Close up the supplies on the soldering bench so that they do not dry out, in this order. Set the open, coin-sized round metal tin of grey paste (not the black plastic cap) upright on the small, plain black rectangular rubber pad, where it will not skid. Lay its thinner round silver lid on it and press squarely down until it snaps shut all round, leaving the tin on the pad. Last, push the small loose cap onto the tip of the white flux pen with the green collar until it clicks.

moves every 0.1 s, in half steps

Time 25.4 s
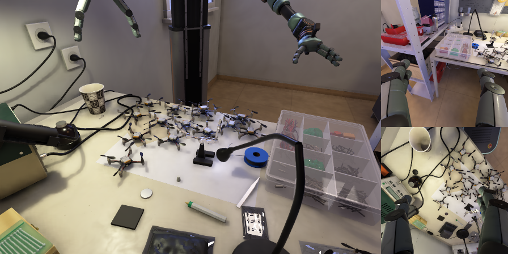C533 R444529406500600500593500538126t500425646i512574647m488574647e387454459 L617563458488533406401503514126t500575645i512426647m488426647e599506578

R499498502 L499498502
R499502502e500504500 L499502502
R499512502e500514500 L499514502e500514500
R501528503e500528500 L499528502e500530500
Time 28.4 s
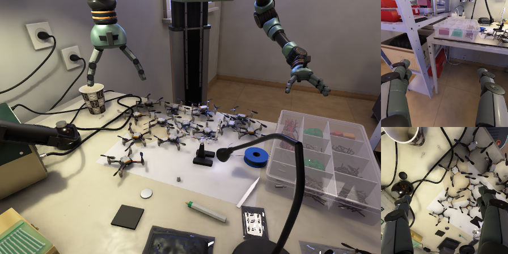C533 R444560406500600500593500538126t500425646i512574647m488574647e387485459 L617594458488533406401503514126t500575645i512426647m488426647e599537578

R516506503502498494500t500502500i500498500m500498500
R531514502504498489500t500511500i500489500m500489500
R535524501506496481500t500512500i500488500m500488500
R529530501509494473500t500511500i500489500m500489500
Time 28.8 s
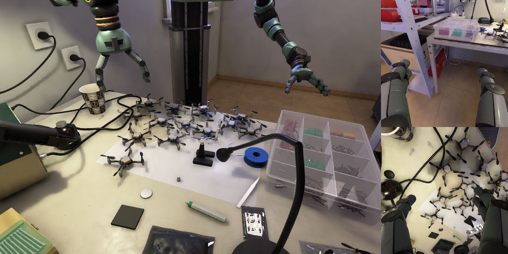C533 R450564406511599504591489539110t500436646i512563647m488563647e390502462 L617594457488533406401503514126t500575645i512426647m488426647e599537578

R524532498511492466500t500508499i500490499m500490499
R523530495510494463500t500506500i500489500m500489500
R522526491505496461500t500505500i500489500m500489500
R522522486500500462500t500506500i500488500m500488500
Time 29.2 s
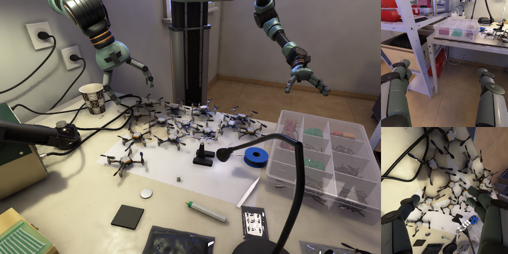C533 R455570404537592511583462542091t500443646i512551647m488551647e391507464 L617594458488533406401503514126t500575645i512426647m488426647e599537578

R521518482496502463500t500507500i500489496m500489496
R523516476491506463500t500508500i500489492m500489492
R520514471489508463500t500508500i500487485m500487485
R517510470486510466500t500509497i500488487m500488487
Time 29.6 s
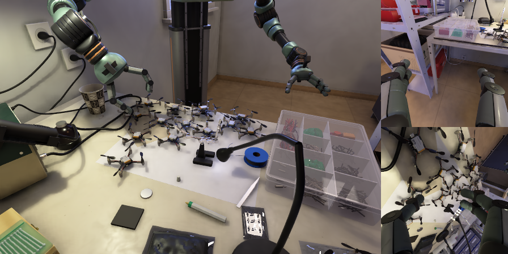C533 R460573398561579504571443541066t500452646i512535636m488535636e392510466 L617594458488533406401503514126t500575645i512426647m488426647e599537578

R511506466483512469500t500509493i500490491m500490491
R507504460480516470500t500509490i500497497m500497497
R504504457478520471500t500511487i500497499m500497499
R500504456477522475500t500511490
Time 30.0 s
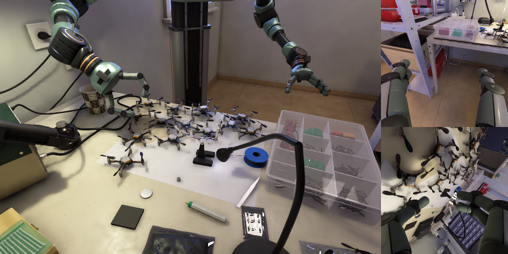C533 R462574389576564485563435542046t500465634i512528631m488528631e393513469 L617594457488533406401503514126t500575645i512426647m488426647e599537578

R496502454475522479500t500509494i500499500m500499500
R494500454474524483500t500502503i500496499m500496499
R490500454475528485500t500494504i500499500m500499500
R485500457477530488500t500499499
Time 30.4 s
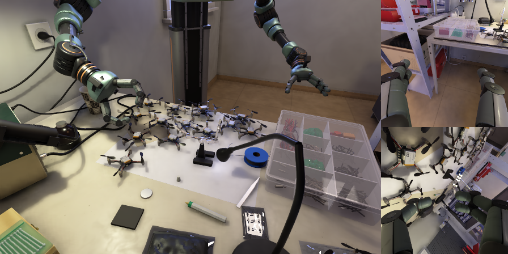C533 R461574378577550461563435542042t500467634i512526630m488526630e394517472 L617594458488533406401503514126t500575645i512426647m488426647e599537578

R480498459478532490500t500502496
R479498461477532492500i500501500m500501500
R479498463479534495500
R478498465482536498500t500502499
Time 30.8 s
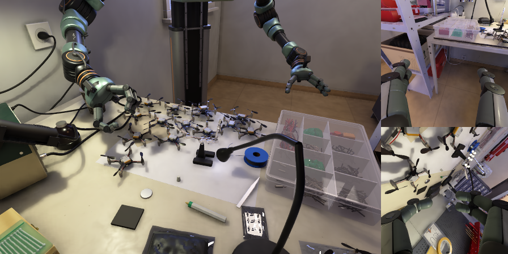C533 R456574369567538436569437536039t500470630i512527630m488527630e395521476 L617594458488533406401503514126t500575645i512426647m488426647e599537578

R478496471483536501500
R479494476485536501500t500501500
R481492481489536501500
R484492486493538502500
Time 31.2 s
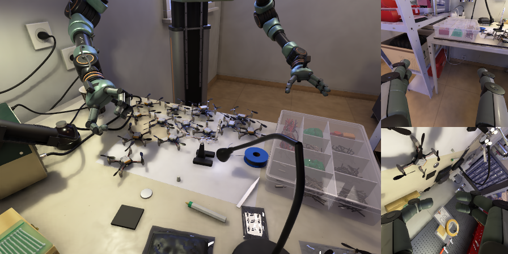C533 R451573363547531417578441521038t500472629i512527630m488527630e397524480 L617594458488533406401503514126t500575645i512426647m488426647e599537578

R488488492496540501500
R492482499500540500500
R496478507504538499500
R499476515509538499500
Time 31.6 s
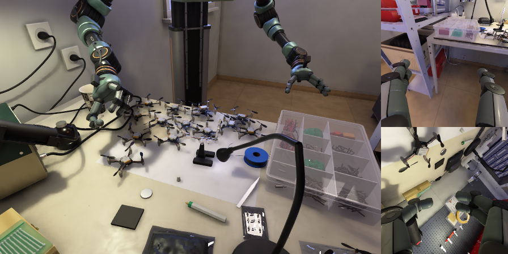C533 R448570363522533408581441498038t500472629i512527630m488527630e399527484 L617594458488533406401503514126t500575645i512426647m488426647e599537578

R506476521514536496500
R509478528521532494500
R508484532527526494500
R505494535532522494500
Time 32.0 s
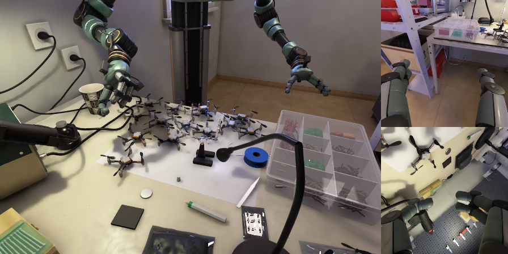C533 R450566369503548412575441470038t500472629i512527630m488527630e401529484 L617594458488533406401503514126t500575645i512426647m488426647e599537578

R499504535535518495500
R491514533537514498500
R484520528537512498500
R475526525539510498500
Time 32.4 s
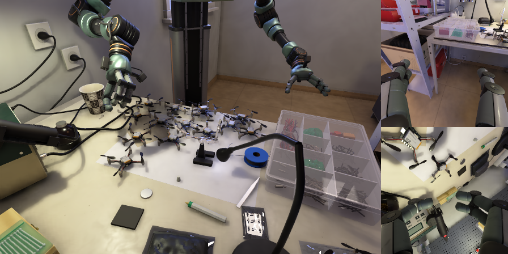C533 R448571376496569428569450448038t500472629i512527630m488527630e399527480 L617594458488533406401503514126t500575645i512426647m488426647e599537578

R466528520538510500500
R458530519538510500500
R450528517538512500500
R442524514537512498500
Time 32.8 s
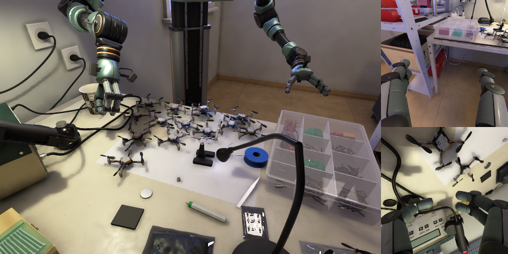C533 R438578380492587451564467431038t500472629i512527630m488527630e396520473 L617594458488533406401503514126t500575645i512426647m488426647e599537578

R439518513535514497500
R431512511535518497500
R428504507534520494500
R422498505532522492500
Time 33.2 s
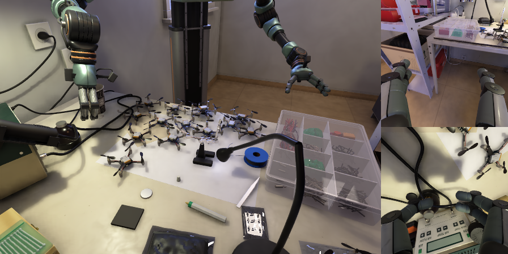C533 R423580383490596475553484417038t500472629i512527630m488527630e392511467 L617594458488533406401503514126t500575645i512426647m488426647e599537578

R422488501527524490500
R425476498522526486500
R436472495516522489500
R453478497511518491500
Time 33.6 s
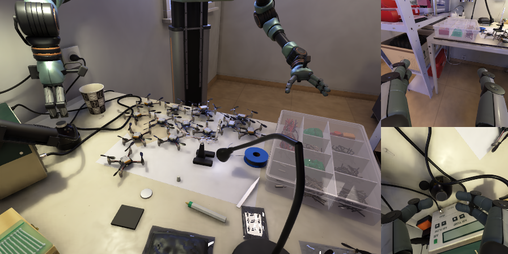C533 R408576382496600491538493408038t500472629i512527630m488527630e390501462 L617594457488533406401503514126t500575645i512426647m488426647e599537578

R473488499506510494500
R487492502503504499500
hold
hold
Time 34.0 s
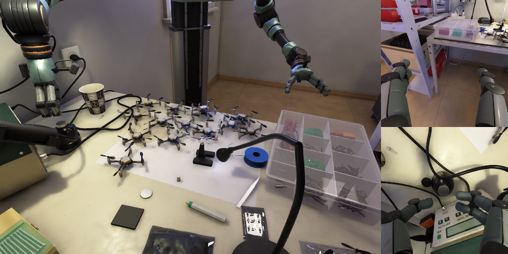C533 R406575382497600493534495406038t500472629i512527630m488527630e389499461 L617594457488533406401503514126t500575645i512426647m488426647e599537578

R501498503500500500500
hold
R502502501
R501520503
R501536503
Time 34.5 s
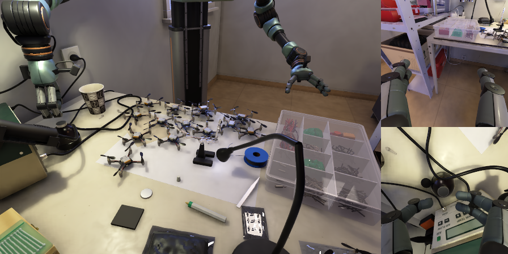C533 R406577382497600494534495406038t500472629i512527630m488527630e390502462 L617594458488533406401503514126t500575645i512426647m488426647e599537578

R501540503
R502532501
R501524503500500500500
R503520503
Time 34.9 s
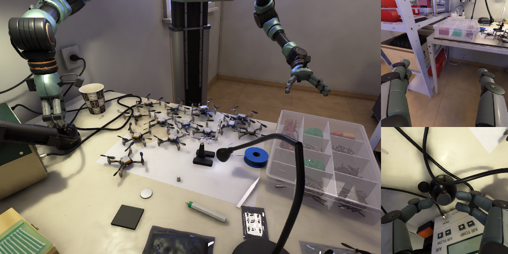C533 R406585382497600494534495406038t500472629i512527630m488527630e394511462 L617594457488533406401503514126t500575645i512426647m488426647e599537578

R501510503
hold
hold
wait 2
R499496502
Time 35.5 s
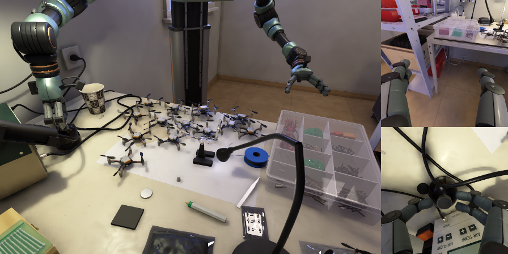C533 R406587382497600494534495406038t500472629i512527630m488527630e395512463 L617594458488533406401503514126t500575645i512426647m488426647e599537578

R499494504
hold
hold
Rt500501500i500499500m500499500
Rt500505500i500495500m500495500
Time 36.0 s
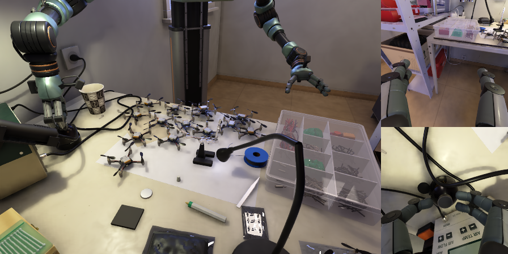C533 R406586382497600494534495406038t500472629i512527630m488527630e394511463 L617594457488533406401503514126t500575645i512426647m488426647e599537578

hold
Ri500495500m500495500
Rt500503500i500495500m500495500
Ri500495500m500495500
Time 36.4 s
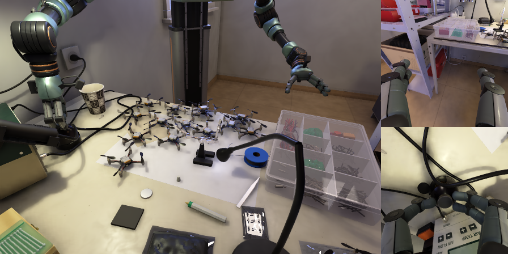C533 R406586382497600494534495406027t500477630i512521630m488521630e394511463 L617594457488533406401503514126t500575645i512426647m488426647e599537578

Rt500502500i500495500m500495500
Rt500503500i500495500m500495500
Rt500504500i500495500m500495500
Rt500501500i500495500m500498500
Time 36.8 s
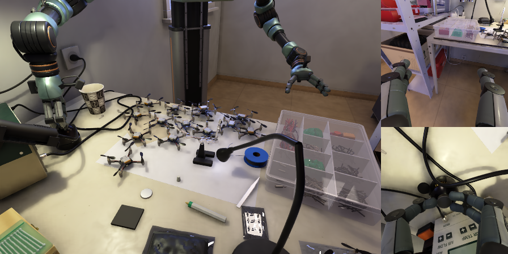C533 R406586382497600494534495406019t500479630i512515631m488516631e394511463 L617594457488533406401503514126t500575645i512426647m488426647e599537578

Rt500499500i500495500m500501500
Rt500501499i500500499m500499499
Rt500504498i500499499m500497499
hold
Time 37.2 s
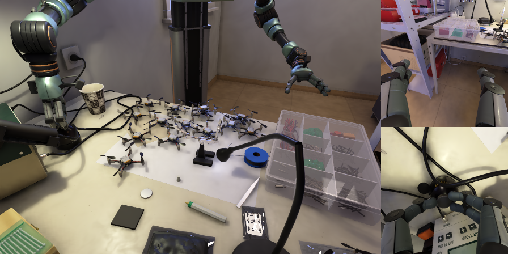C533 R406586382497600494534495406019t500479629i512514630m488516631e394511463 L617594457488533406401503514126t500575645i512426647m488426647e599537578

hold
Ri500498499m500497499
Rt500504499
hold
hold
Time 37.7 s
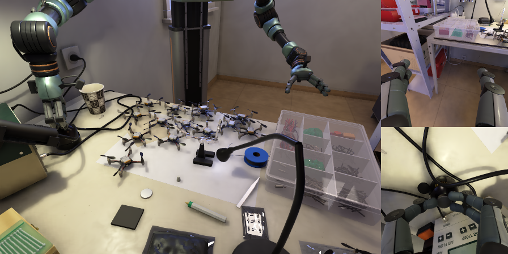C533 R406586382497600494534495406019t500480629i512515631m488516631e394511463 L617594458488533406401503514126t500575645i512426647m488426647e599537578

R499480502m500496498
R501460503500502500500
R503452505502506501500
R505458510504512501500
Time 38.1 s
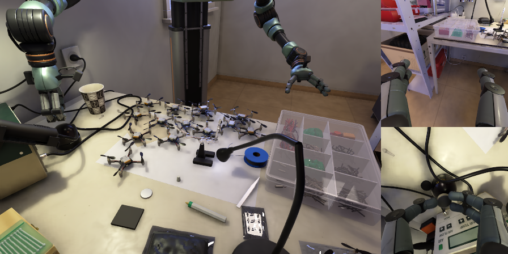C533 R406579383497600495532496405018t500480630i512515631m488516631e391505462 L617594457488533406401503514126t500575645i512426647m488426647e599537578

R508466513508522503500
R511478516510530501500
R513488519512534502500
R514496522511536504500
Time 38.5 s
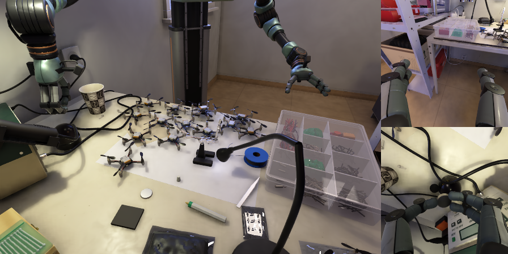C533 R409575386495600503510504401018t500480630i512515631m488516631e392505461 L617594457488533406401503514126t500575645i512426647m488426647e599537578

R516500520511538504500
R519502519509538503500
R525502515509538505500
R533502513506538506500
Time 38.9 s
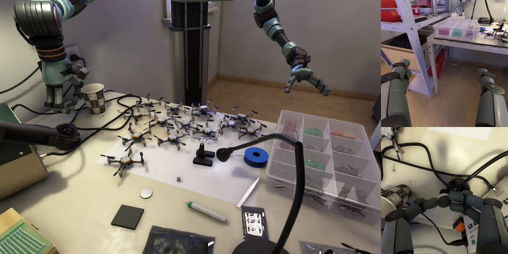C533 R413576390494599512481511402018t500480630i512515631m488516631e396511460 L617594458488533406401503514126t500575645i512426647m488426647e599537578

R539500509504538506500
R545500505503538505500
R554500495498538506500
R561500489494536506500
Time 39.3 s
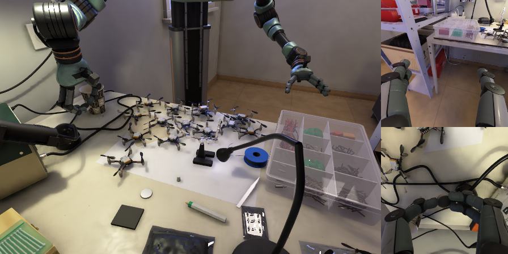C533 R424576389493599514454509412018t500480630i512515631m488516631e403520458 L617594457488533406401503514126t500575645i512426647m488426647e599537578

R568496479488536504500
R576492469483534501500
R579488459479532499500
R578484450475530498500
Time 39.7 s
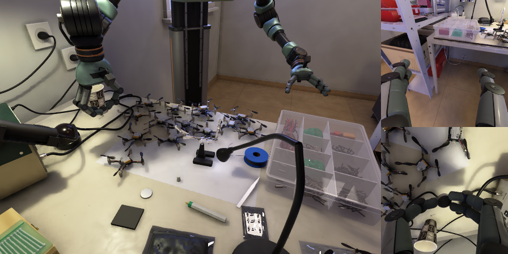C533 R440575382495600503434499425018t500480630i512515631m488516631e415529454 L617594458488533406401503514126t500575645i512426647m488426647e599537578

R577476439472530495500
R573470434473528493500
R570464429473526491500
R565456425473526491500
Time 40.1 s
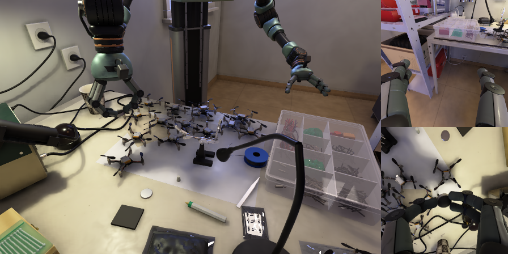C533 R456569366499599484419490442018t500480630i512515631m488516631e429534448 L617594458488533406401503514126t500575645i512426647m488426647e599537578

R558450422473526491500
R551446422478526490500
R546440420482528490500
R541434421486528491500
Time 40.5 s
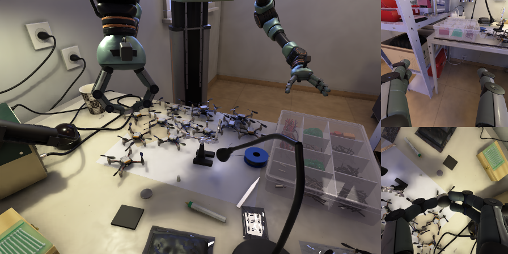C533 R466557348501595470409488461018t500480630i512515631m488516631e444531438 L617594458488533406401503514126t500575645i512426647m488426647e599537578

R536426424491530490500
R532420431496532488500t500503499i500497498m500495497
R527416439502534488500t500502499
R520422452506532489500
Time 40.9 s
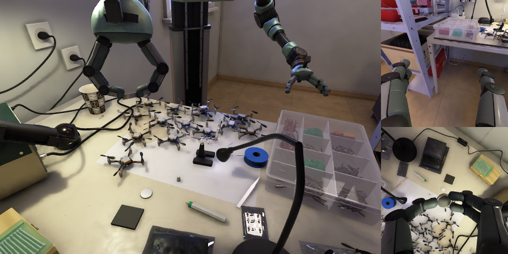C533 R473540334501595469401496484018t500480630i512514630m488516630e456518425 L617594457488533406401503514126t500575645i512426647m488426647e599537578

R513434467507526492500m500496498
R510454478506518494500
R504474489
hold
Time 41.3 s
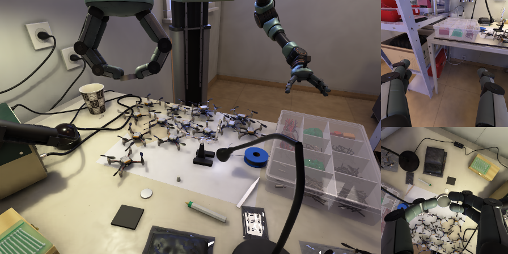C533 R475532329501596473400500495018t500479630i512514630m488516630e462505419 L617594458488533406401503514126t500575645i512426647m488426647e599537578

hold
hold
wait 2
R499504504 L499504502
R499512504e502514501 L499512502e501516498
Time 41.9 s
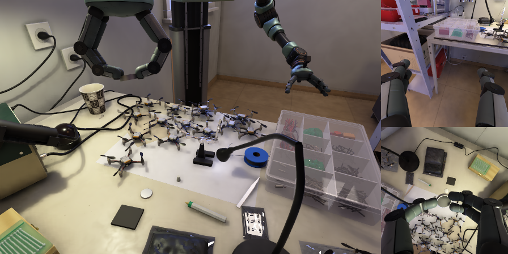C533 R475533330501596473400500494018t500479630i512514630m488516630e462505419 L617594458488533406401503514126t500575645i512426647m488426647e599537578

R499522502e503524499 L499522502e502528501
R499532502e503534499 L499532502e504536501
R499540502e503538499 L499540502e501542498
R499548502e502544501 L499548502e496548494
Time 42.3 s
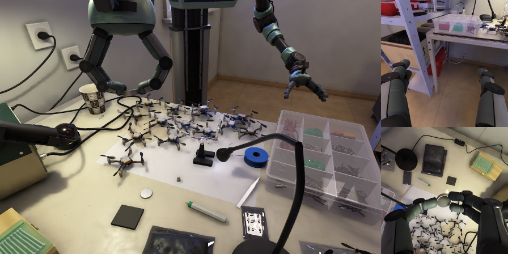C533 R475540330501596473400500494018t500479630i512514630m488516630e462513419 L617601458488533406401503514126t500575645i512426647m488426647e599544578

R499550502e502546501 L499550502e496550494
R499548502e502546501 L499548502e497548495
R499540502e500542500 L499542502e499544497
R499540504e500542500 L499542502e501544498
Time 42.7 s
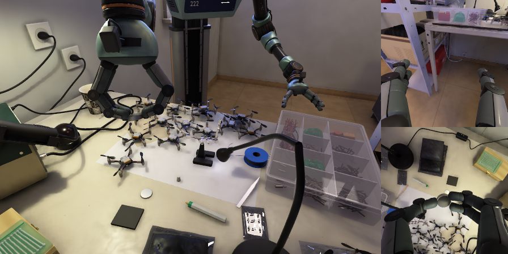C533 R475551329501596473400500494018t500479630i512514630m488516630e462523419 L617612458488533406401503514126t500575645i512426647m488426647e598554577

R499540504500502500500e500542500 L499540502e501544498
R497542501e500542500 L499542502e499544497
R499540502e503538499 L499540502e501542498
R499536502e501538498 L499536502e503540499
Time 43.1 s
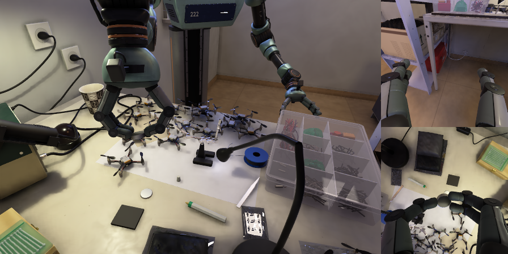C533 R475560330501596473400500495018t500479630i512514630m488516630e462532419 L617621458488533406401503514126t500575645i512426647m488426647e598564577

R499536502e501538498 L499538502e503542499
R499542502e501542498 L501542503e501546498
R499542502e500542500 L500542500e499546497
R499540502e500542500 L500540500e499544497
